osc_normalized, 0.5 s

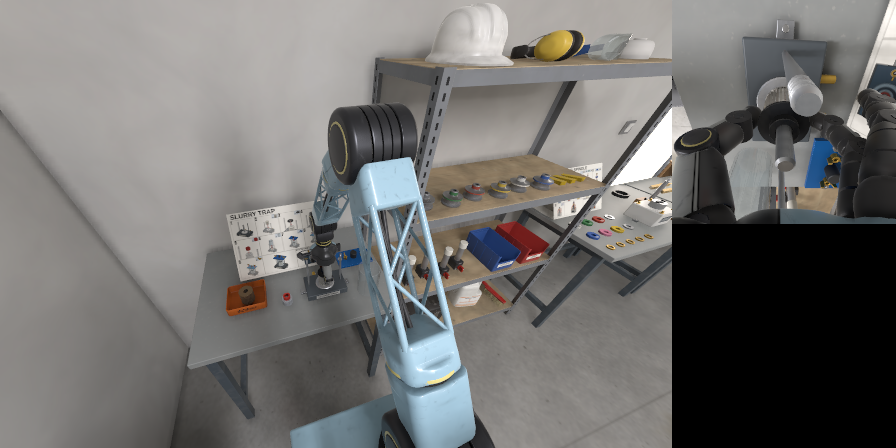R 671 38 886, 3 0 -100, 100 0 3, 51, tips 0 -39 176, 30 94 176, 0 36 178, -30 95 176. Camera 23 179 1657, 76 -22 -61, -28 -96 0

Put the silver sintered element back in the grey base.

[-0.003, 0.015, 0.253, 0.000, 0.000, 0.000, 0.08, 0.000, -0.054, 0.000, 0.000, 0.129, -0.076, 0.000, 0.056, 0.000, 0.000, 0.126, -0.078]
